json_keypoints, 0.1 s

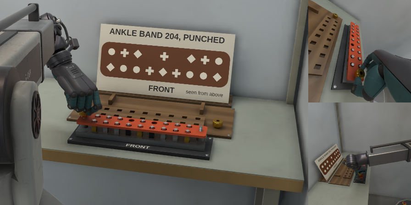R 613 288 51, 1 1 -100, -8 -100 -1, 4, tips 17 29 104, 18 65 105, 7 33 70, -8 29 64, -17 31 57. Base. Camera -280 -465 604, 78 48 -41, 53 -84 3
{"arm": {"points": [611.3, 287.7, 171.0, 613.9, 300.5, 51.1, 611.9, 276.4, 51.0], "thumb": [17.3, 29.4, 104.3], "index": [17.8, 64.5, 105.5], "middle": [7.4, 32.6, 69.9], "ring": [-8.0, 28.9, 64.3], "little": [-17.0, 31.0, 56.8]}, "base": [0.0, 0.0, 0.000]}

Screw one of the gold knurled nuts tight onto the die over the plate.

{"arm": {"points": [612.7, 288.2, 171.7, 616.5, 298.0, 51.8, 609.6, 279.2, 51.7], "thumb": [17.6, 39.2, 98.3], "index": [20.8, 51.9, 99.1], "middle": [7.4, 32.9, 70.5], "ring": [-7.7, 29.3, 62.4], "little": [-16.2, 31.1, 57.5]}}
